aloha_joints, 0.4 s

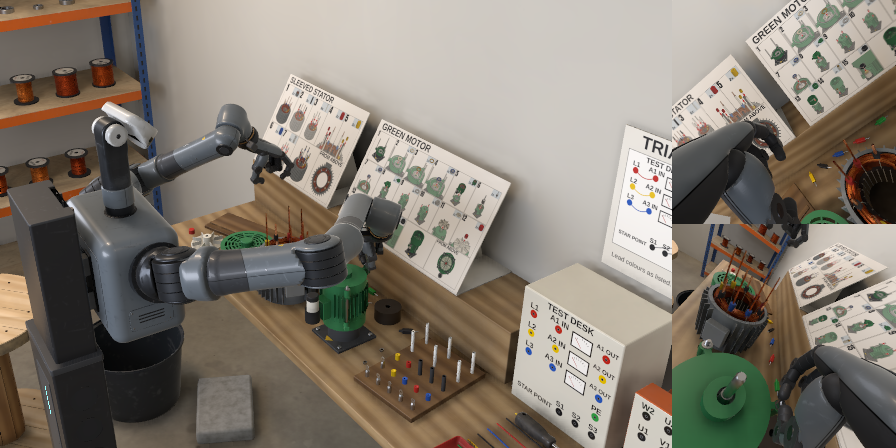R joints 89 64 -87 96 116 -46 -25, 621 -103 183, -1 -1 -100, 39 92 -1, 0, tips 16 35 108, 25 55 109, 6 44 67, -13 40 59. L joints 35 62 -12 128 53 -100 52, 546 260 289, -1 0 -100, -99 -11 1, 28, tips 17 -16 108, 27 -78 109, 6 -44 75, -13 -40 66. Torso joints 609. Base. Camera -402 -1595 1292, 46 74 -48, 85 -53 0
[0.602, 1.075, -0.214, 2.227, 0.926, -1.754, 0.907, 0.30, 0.017, -0.016, 0.108, 0.027, -0.078, 0.109, 0.006, -0.044, 0.075, -0.013, -0.040, 0.066, 1.562, 1.112, -1.511, 1.679, 2.024, -0.802, -0.435, 0.00, 0.016, 0.035, 0.108, 0.025, 0.055, 0.109, 0.006, 0.044, 0.067, -0.013, 0.040, 0.059, 0.609, 0.000, 0.000, 0.000]

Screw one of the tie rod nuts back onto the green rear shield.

[0.602, 1.075, -0.215, 2.228, 0.924, -1.753, 0.908, 0.30, 0.017, -0.016, 0.108, 0.027, -0.078, 0.109, 0.006, -0.044, 0.074, -0.013, -0.041, 0.066, 1.750, 1.178, -1.828, 1.936, 1.384, -0.610, 0.675, 0.00, 0.018, 0.045, 0.104, 0.024, 0.045, 0.103, 0.006, 0.045, 0.063, -0.013, 0.041, 0.057, 0.610, 0.000, 0.000, 0.000]
